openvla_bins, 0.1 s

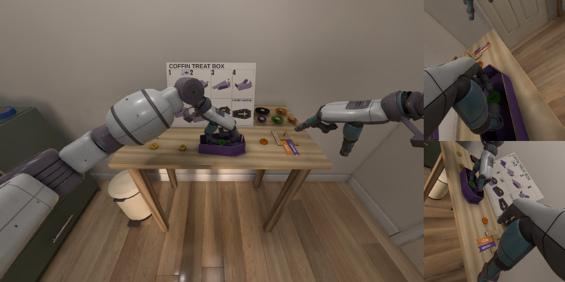R 345 -7 486, 9 56 82, -72 -54 44, 85, tips 21 -14 152, 22 130 153, 8 54 93. L 41 8 636, -1 72 70, -100 2 -3, 15, tips 24 -33 133, 26 -82 135, 9 -55 85. Base. Head 0 40. Camera 444, 0 -77 -64

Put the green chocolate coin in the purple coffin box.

128 128 128 128 128 128 182 128 128 128 128 128 128 128 128 128 128 132 131 128 128 128 29 128 128 128 128 128 128 128 128 128 128 128 128 128 128
